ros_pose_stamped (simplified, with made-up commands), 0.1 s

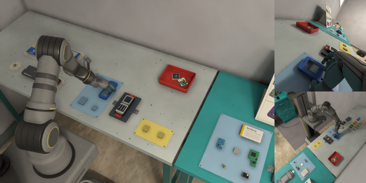R 490 77 11, 34 -2 -94, -1 -100 2, 35, tips 13 7 93, 13 71 94, 5 37 62. Base. Camera -122 -498 962, 53 36 -77, 49 -87 -7
pose: {position: {x: 0.4900, y: 0.0773, z: 0.0111}, orientation: {x: 0.985, y: -0.002, z: 0.174, w: 0.011}}
gripper: {position: 0.0345}
thumb: {thumb_x: 0.0130, thumb_y: 0.0067, thumb_z: 0.0933}
index: {index_x: 0.0127, index_y: 0.0711, index_z: 0.0939}
middle: {middle_x: 0.0053, middle_y: 0.0366, middle_z: 0.0621}
base: {forward: 0.0000, left: 0.0000, turn_left: 0.000}

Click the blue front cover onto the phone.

pose: {position: {x: 0.4897, y: 0.0770, z: 0.0092}, orientation: {x: 0.984, y: -0.001, z: 0.176, w: 0.010}}
gripper: {position: 0.0281}
thumb: {thumb_x: 0.0130, thumb_y: 0.0119, thumb_z: 0.0908}
index: {index_x: 0.0127, index_y: 0.0671, index_z: 0.0915}
middle: {middle_x: 0.0053, middle_y: 0.0367, middle_z: 0.0619}
base: {forward: 0.0001, left: 0.0000, turn_left: 0.000}
